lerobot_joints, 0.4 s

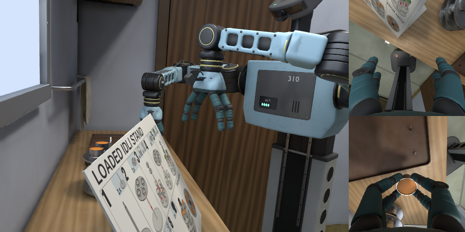R joints 70 96 -77 127 -92 84 73, 344 -384 104, -1 0 -100, -73 68 1, 15, tips 19 -16 130, 19 16 130, -19 18 131, -19 -18 130. L joints 104 6 -85 87 -76 97 -8, 408 -58 246, 0 0 -100, 0 -100 0, 112, tips 19 66 131, 19 -66 131, -19 -66 131, -19 66 131. Torso joints 666. Base. Camera 1002 455 386, -67 -72 -17, -74 67 7
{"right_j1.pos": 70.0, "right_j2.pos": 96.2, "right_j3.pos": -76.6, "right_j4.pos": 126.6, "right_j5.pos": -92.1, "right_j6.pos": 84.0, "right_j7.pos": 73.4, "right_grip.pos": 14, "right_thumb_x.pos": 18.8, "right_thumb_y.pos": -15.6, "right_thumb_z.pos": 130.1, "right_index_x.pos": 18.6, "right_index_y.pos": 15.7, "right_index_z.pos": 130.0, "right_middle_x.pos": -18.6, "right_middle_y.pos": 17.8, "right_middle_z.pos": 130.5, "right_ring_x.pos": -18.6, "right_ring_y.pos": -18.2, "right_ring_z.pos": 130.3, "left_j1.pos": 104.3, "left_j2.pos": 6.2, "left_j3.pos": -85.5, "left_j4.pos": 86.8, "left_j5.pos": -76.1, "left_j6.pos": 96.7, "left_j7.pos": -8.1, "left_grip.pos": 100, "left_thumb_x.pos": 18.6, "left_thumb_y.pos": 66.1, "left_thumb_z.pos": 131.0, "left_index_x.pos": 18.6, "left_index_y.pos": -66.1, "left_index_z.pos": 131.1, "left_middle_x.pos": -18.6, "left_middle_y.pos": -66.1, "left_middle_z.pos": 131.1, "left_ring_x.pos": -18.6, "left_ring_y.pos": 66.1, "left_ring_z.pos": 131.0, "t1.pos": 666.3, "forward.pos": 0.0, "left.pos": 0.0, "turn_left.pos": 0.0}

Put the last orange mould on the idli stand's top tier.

{"right_j1.pos": 76.1, "right_j2.pos": 71.7, "right_j3.pos": -73.1, "right_j4.pos": 116.8, "right_j5.pos": -92.1, "right_j6.pos": 95.4, "right_j7.pos": 83.2, "right_grip.pos": 0, "right_thumb_x.pos": 18.4, "right_thumb_y.pos": -8.5, "right_thumb_z.pos": 127.8, "right_index_x.pos": 18.6, "right_index_y.pos": 4.4, "right_index_z.pos": 125.6, "right_middle_x.pos": -18.6, "right_middle_y.pos": 2.0, "right_middle_z.pos": 124.6, "right_ring_x.pos": -18.6, "right_ring_y.pos": -3.8, "right_ring_z.pos": 124.6, "left_j1.pos": 104.3, "left_j2.pos": 6.3, "left_j3.pos": -85.5, "left_j4.pos": 86.9, "left_j5.pos": -76.1, "left_j6.pos": 96.7, "left_j7.pos": -8.0, "left_grip.pos": 100, "left_thumb_x.pos": 18.6, "left_thumb_y.pos": 66.1, "left_thumb_z.pos": 131.0, "left_index_x.pos": 18.6, "left_index_y.pos": -66.1, "left_index_z.pos": 131.1, "left_middle_x.pos": -18.6, "left_middle_y.pos": -66.1, "left_middle_z.pos": 131.1, "left_ring_x.pos": -18.6, "left_ring_y.pos": 66.1, "left_ring_z.pos": 131.0, "t1.pos": 666.8, "forward.pos": 0.0, "left.pos": 0.1, "turn_left.pos": 0.0}
